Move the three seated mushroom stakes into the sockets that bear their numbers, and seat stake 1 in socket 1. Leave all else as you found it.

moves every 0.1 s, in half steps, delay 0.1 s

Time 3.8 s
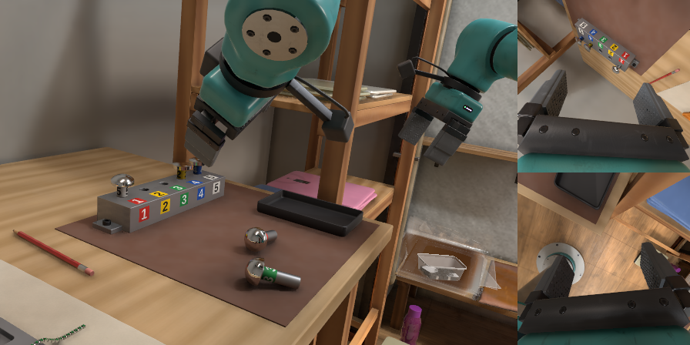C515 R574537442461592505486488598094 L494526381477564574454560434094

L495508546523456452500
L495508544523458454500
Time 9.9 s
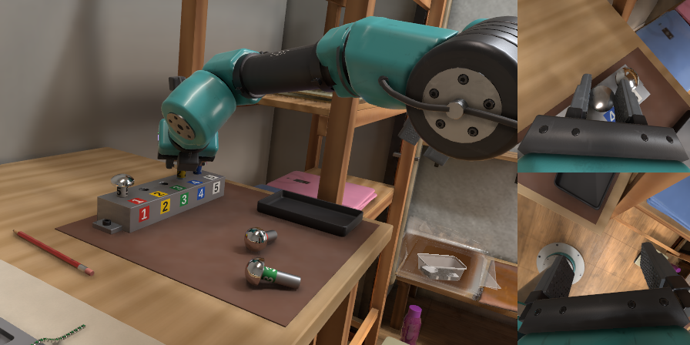C515 R574537442461592505486488598094 L470555450478559578596500528034

L500454498
L493462485500502500500
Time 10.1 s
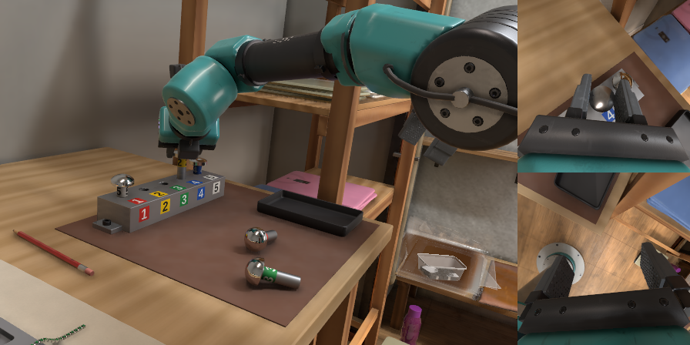C515 R574537442461592505486488598094 L470550450478559578596500528034

L484474471500506500500
L471486449500506500500
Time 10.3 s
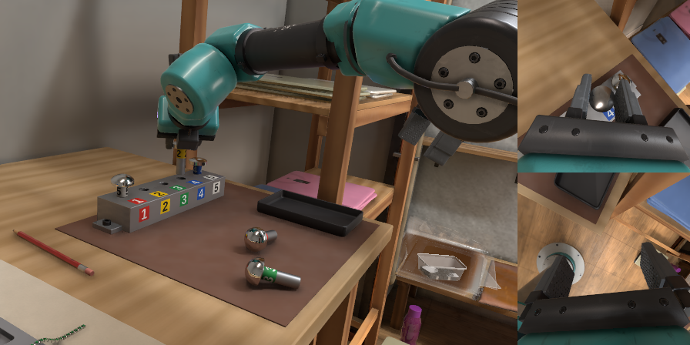C515 R574537442461592505486488598094 L469546448478559578596500527034

L465494434500506500500
L462498428500506500500
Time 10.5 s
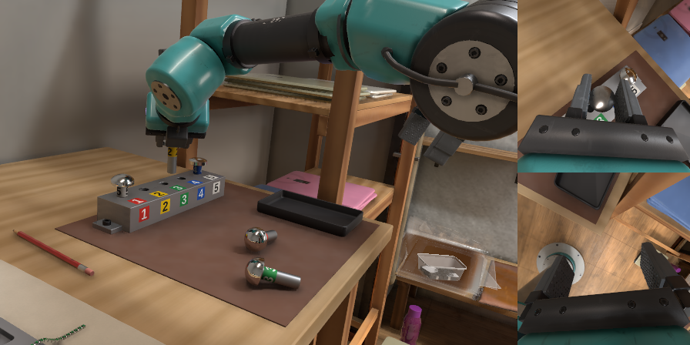C515 R574537442461592505486488598094 L466545442480559578597500524034

L466502436500506500500
L476508456500506500500
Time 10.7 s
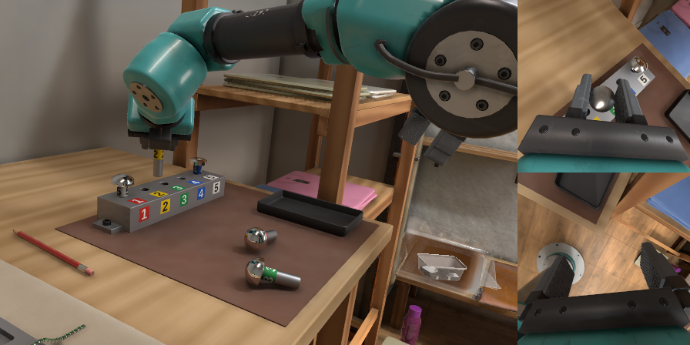C515 R574537442461592505486488598094 L462545434482559579597500522034

L484510471500506500500
L494508489
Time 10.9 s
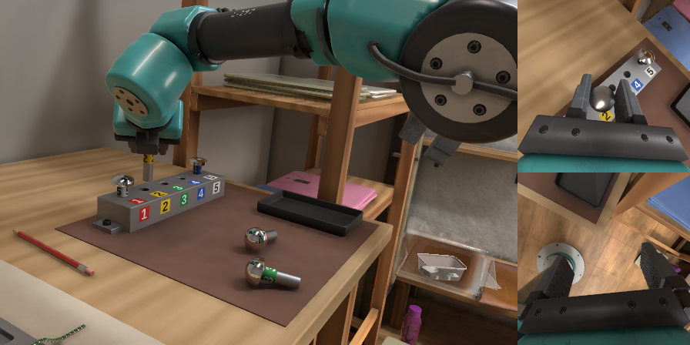C515 R574537442461592505486488598094 L460546430484559579598500520034

hold
hold
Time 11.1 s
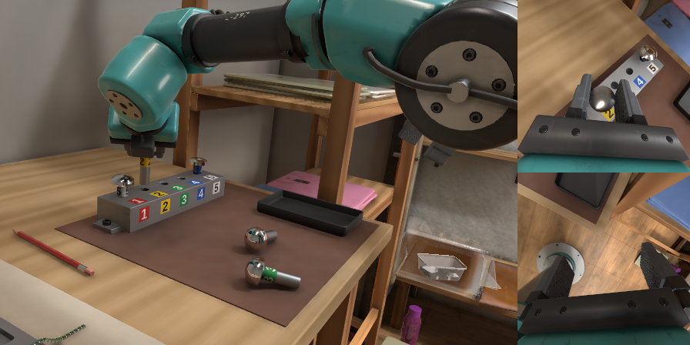C515 R574537442461592505486488598094 L459546429484559579598500519034

hold
L500508500500500500508
L500518500
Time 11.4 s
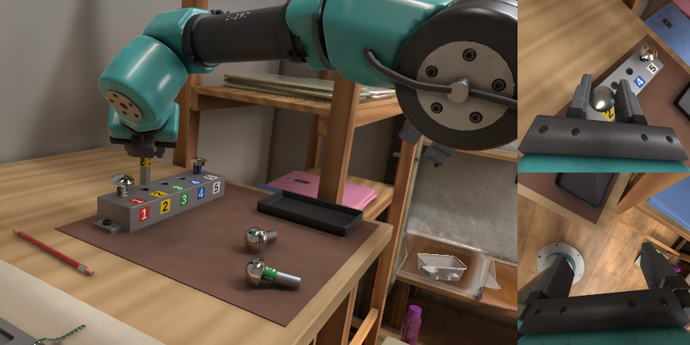C515 R574537442461592505486488598094 L459547429484559579598500519034

L498520500
L498516500
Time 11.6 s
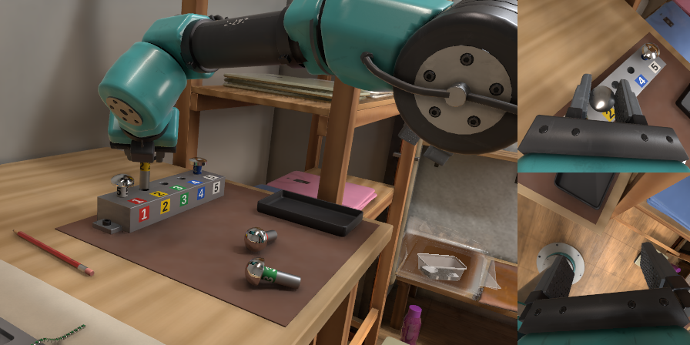C515 R574537442461592505486488598094 L459549429484559579598500519034

L500510500
hold
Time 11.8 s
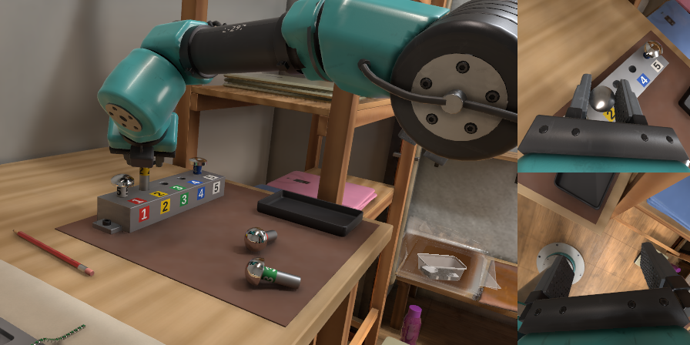C515 R574537442461592505486488598094 L459551429485559579598500519034

hold
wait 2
L500512500
